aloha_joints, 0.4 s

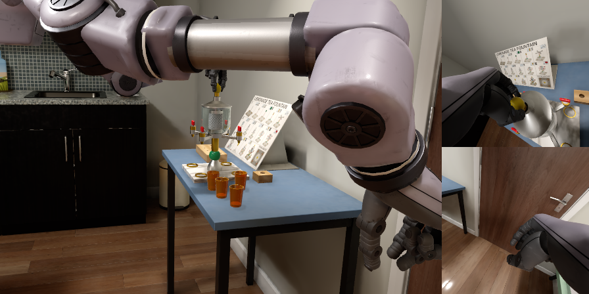R joints 37 58 37 80 -73 -45, 467 -707 237, 3 26 -96, 100 2 4, 19, tips 14 30 125, 22 64 125, 5 63 125, -11 40 66, -27 38 60. L joints 41 8 82 -17 -94 35, 631 401 331, -1 0 -100, -72 -69 1, 24, tips 15 -26 125, 22 -64 126, 5 -65 125, -11 -40 64, -27 -38 58. Torso joints 618. Base. Camera 160 -1033 440, 32 92 -21, 95 -32 3
[0.718, 0.144, 1.424, -0.291, -1.637, 0.604, 0.25, 0.015, -0.026, 0.125, 0.022, -0.064, 0.126, 0.005, -0.065, 0.125, -0.011, -0.040, 0.064, -0.027, -0.038, 0.058, 0.650, 1.005, 0.639, 1.403, -1.269, -0.778, 0.20, 0.014, 0.030, 0.125, 0.022, 0.064, 0.125, 0.005, 0.063, 0.125, -0.011, 0.040, 0.066, -0.027, 0.038, 0.060, 0.618, 0.000, 0.000, 0.000]

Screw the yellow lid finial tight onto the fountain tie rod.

[0.677, 0.385, 1.530, 0.473, -1.570, -0.133, 0.09, 0.017, -0.047, 0.119, 0.021, -0.054, 0.123, 0.005, -0.056, 0.122, -0.011, -0.040, 0.060, -0.027, -0.038, 0.055, 0.653, 1.004, 0.637, 1.400, -1.268, -0.779, 0.20, 0.014, 0.030, 0.125, 0.022, 0.064, 0.125, 0.005, 0.063, 0.125, -0.011, 0.040, 0.066, -0.027, 0.038, 0.060, 0.618, 0.000, 0.000, 0.000]
